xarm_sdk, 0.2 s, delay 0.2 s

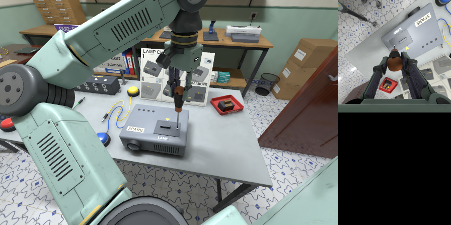R 522 -226 287, 0 0 -100, 94 34 0, 32. Base. Head -27 45. Camera 229 -37 541, 63 -32 -71, -45 -89 0
arm.set_servo_cartesian([522.0, -225.6, 286.7, 179.9, 0.2, 110.1])
arm.set_gripper_position(223)
base.move(0.0, 0.0, 0.0)
head.move(-26.9, 44.9)

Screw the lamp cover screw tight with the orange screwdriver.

arm.set_servo_cartesian([522.0, -225.5, 288.0, 180.2, 0.2, 164.3])
arm.set_gripper_position(2)
